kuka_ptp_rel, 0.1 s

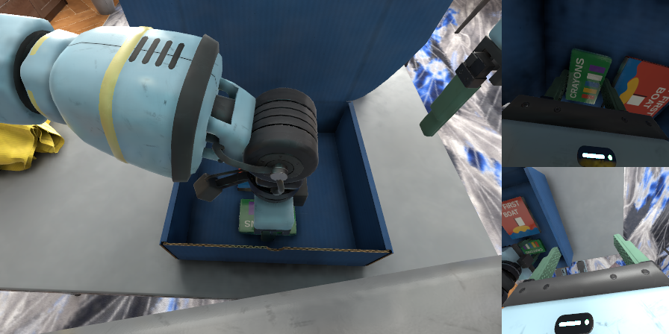R joints -3 112 60 130 117 -94 68, 369 -306 194, 0 0 -100, -18 -98 0, 100. L joints 132 1 -103 108 -86 75 5, 362 -62 15, 0 1 -100, 98 -18 0, 59. Torso joints 303. Base. Head -9 57. Camera 214 -11 410, 53 -8 -84, -15 -99 0

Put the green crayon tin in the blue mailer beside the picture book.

L: PTP_REL {A1 -0.05, A2 -0.06, A3 -0.03, A4 -0.09, A5 -0.02, A6 -0.01, A7 -0.03}
L: GRIP(71.1)
